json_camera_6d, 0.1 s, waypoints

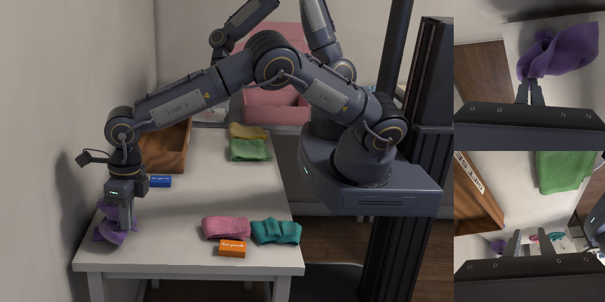R -22 -133 1305, -3 98 -19, 100 2 -4, 31. L -216 155 906, -7 91 42, 18 -40 90, 5. Base. Camera 1371, 3 -91 -42
{"right": {"position": [-0.022, -0.133, 1.305], "rotation": [0.039, 0.194, 0.980, 0.999, 0.017, -0.043], "gripper": 0.031}, "left": {"position": [-0.216, 0.155, 0.906], "rotation": [-0.981, -0.139, 0.137, 0.182, -0.401, 0.898], "gripper": 0.005}, "base": [0.000, 0.000, 0.000]}

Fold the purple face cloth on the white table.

{"right": {"position": [-0.017, -0.133, 1.301], "rotation": [0.084, 0.297, 0.951, 0.992, 0.064, -0.108], "gripper": 0.031}, "left": {"position": [-0.215, 0.097, 0.893], "rotation": [-0.980, -0.176, 0.095, 0.157, -0.385, 0.910], "gripper": 0.006}, "base": [0.000, 0.000, 0.000]}
